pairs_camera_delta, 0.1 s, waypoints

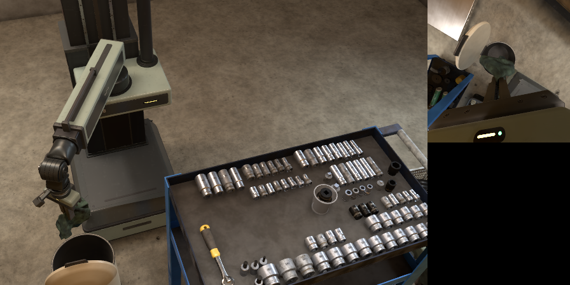R -497 248 1589, -6 64 76, -90 -37 24, 5. Camera 2063, 5 -66 -75

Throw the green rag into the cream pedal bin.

position x=-2 y=+20 z=+23 rotation rx=+0.2 ry=-0.3 rz=-0.1 grip=-5
